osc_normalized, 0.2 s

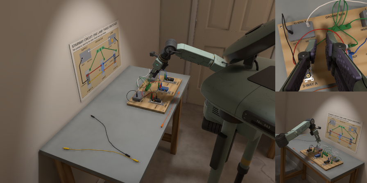R 756 -51 177, 47 15 -87, 32 -95 1, 17. Base. Camera -180 715 823, 69 -48 -54, -58 -81 -2

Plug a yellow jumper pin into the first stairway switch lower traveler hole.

[-0.204, 0.214, -0.002, -0.016, 0.077, 0.019, 0.72, 0.000, 0.000, 0.000]
